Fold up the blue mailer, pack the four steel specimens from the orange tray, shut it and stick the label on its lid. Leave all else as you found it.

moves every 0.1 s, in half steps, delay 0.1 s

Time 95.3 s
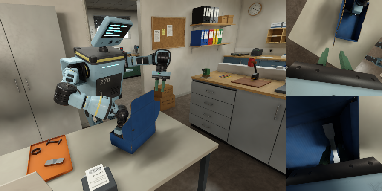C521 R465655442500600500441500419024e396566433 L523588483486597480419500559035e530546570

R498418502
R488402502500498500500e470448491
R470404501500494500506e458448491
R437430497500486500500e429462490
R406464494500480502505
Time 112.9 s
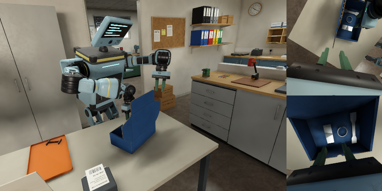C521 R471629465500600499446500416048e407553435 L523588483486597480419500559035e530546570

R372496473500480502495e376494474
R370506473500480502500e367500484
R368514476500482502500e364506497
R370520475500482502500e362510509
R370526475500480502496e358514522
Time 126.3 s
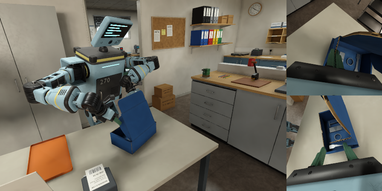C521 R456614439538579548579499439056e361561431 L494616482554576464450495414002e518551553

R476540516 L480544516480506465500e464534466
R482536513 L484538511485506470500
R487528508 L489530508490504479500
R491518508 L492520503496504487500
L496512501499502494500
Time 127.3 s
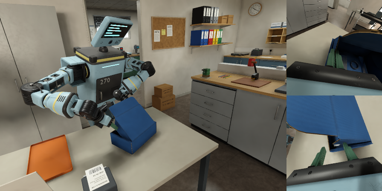C521 R449624443537579549580500440056e356564433 L489626486573544448444495417002e508561544

R510490462503514506507
R534478439506528509500
R561466427509538515514
R581462429511542518500e581488486
R591468452514542522508e594484490
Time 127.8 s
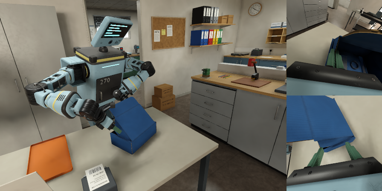C521 R459619429540580545564510424071e363564431 L489626486573544448444495417002e508561544

R594484494517540528500
R593502535519534531508
R592518565524528534500
R593524582524526536508e614506523
R592526588524526536500e617506533
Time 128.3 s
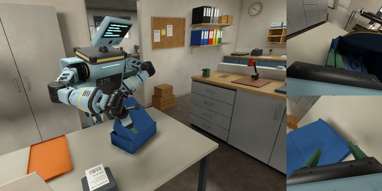C521 R484618435531581549530540414093e391562431 L489626486573544448444496418002e508561544

R587526583524526532505e611514542
R569536571521522527500e593524545
R546544555516514520500e563526538
R516544534508508511500
R495538519 L500504498502502502510
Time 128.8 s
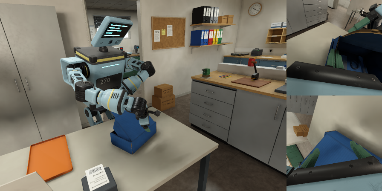C521 R502627454520578559502560420100e418567442 L489626486573544448444496418002e508561544

R487520508 L504502497504504501509
R489510506 L502498502504504499513
L492488512504504499500
L484478527504504499507e502480502
L483468545e509476507
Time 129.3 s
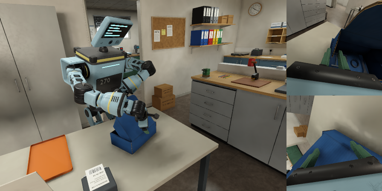C521 R500631456521578559500560420100e416569441 L488625488571545446441498420021e509559545

L487458555503502504491e521470517
L497440553508502513500e540456534
L497422543514500524497e551442548
L478404524520502535500e545438551
L458400501523502539495e526444536
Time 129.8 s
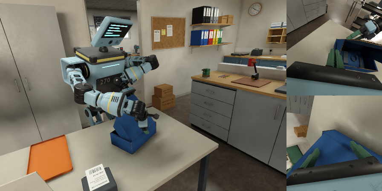C521 R500631456521578559500560420100e416570441 L485608501564558449439497421003e516549551

L445420475520502533500e499464504
L438448448512502524500e471482472
L432476422e444494445
L435494416503500504500e430502437
L448502432e441506451
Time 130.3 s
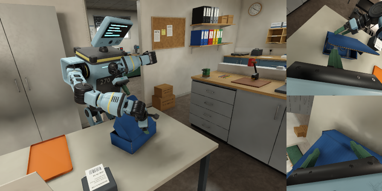C521 R500631456521578559500560420100e416570441 L470593488548576456439493421000e513540550

L468502457
L488500480
hold
L500500500
hold
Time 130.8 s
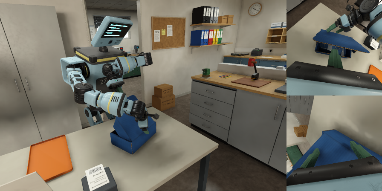C521 R500631456521578559500560420100e416569442 L464593480548577457439493421000e504541542

L502498498
L507494495
L512492490
L518496485
L520504484
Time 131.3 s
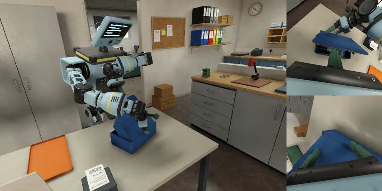C521 R500631456521578559500560420100e416569442 L466592479547577457439493421000e504541543

L512518490
L502530498
L494540503
L494552503e495522493
L498562502500498500500e492526491
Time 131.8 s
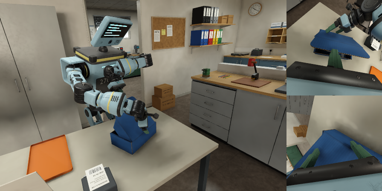C521 R500631456521578559501560420100e416569442 L465598478547577456439493421000e505544542

L504572499e495536493
R495504505497498505500 L509578494e497542494
R493508507491496506500 L513580492e497542496
R493514507485496505500 L515576491e495542497
R493514507480496503500 L516570489e498538498
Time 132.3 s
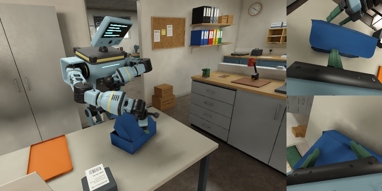C521 R501631456521580557501558419100e417568441 L464614479547577457440493421000e503552540

R495512507480496503500 L520562484e498534500
R497514507482496503500 L523552482e498528500
R501514506482496503500 L522540484
R501516506480498503500 L516532489
R503510506478500502500 L507524495
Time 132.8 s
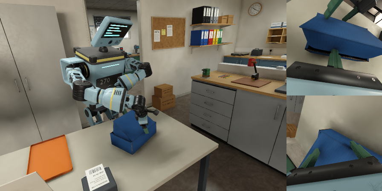C521 R499633457517588544501544410100e416565440 L468630476548577457440493421000e502561540

R501510506480500501500 L500518500
R501510504486498500500 L498512502
R501508504492498501500 L500508502
R500508502494500501500
hold
